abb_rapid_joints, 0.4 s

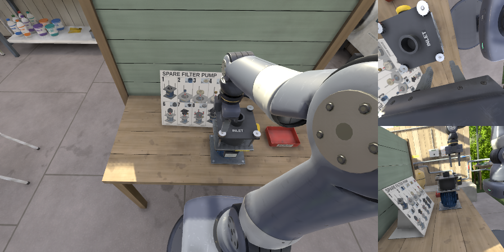R joints -8 10 104 0 67 98, 382 49 319, -1 0 -100, -100 0 1, 44. Torso joints 503. Base. Camera 14 157 799, 59 2 -81, 4 -100 0
MoveAbsJ [-8.5,9.5,103.8,0.0,67.3,98.3], vmax, fine, tool0;
g_MoveTo 44.3;
Set_torso [503.4];
Set_base [0.0,0.0,0.0];

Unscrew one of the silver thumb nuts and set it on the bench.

MoveAbsJ [-8.2,9.9,104.2,0.2,66.5,99.2], vmax, fine, tool0;
Set_base [0.1,0.1,0.0];
